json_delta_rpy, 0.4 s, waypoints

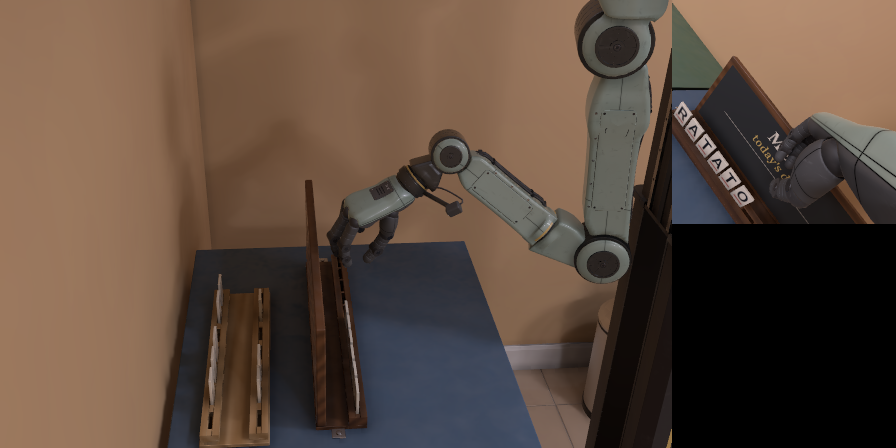R 487 -40 200, 23 -12 -97, 95 26 19, 27, tips 19 33 149, 31 79 150, 8 79 150, -13 48 79. Camera 616 1314 1060, -6 -86 -50, -100 6 0

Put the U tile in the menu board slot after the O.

{"arm": {"position": {"x": 55.1, "y": 34.0, "z": 66.6}, "rotation": {"roll": -18.5, "pitch": -2.0, "yaw": 23.0}, "thumb": {"thumb_x": 0.0, "thumb_y": 0.1, "thumb_z": 0.0}, "index": {"index_x": 0.0, "index_y": -0.3, "index_z": 0.0}, "middle": {"middle_x": 0.0, "middle_y": 0.1, "middle_z": 0.0}, "ring": {"ring_x": 0.0, "ring_y": 0.0, "ring_z": 0.1}}}
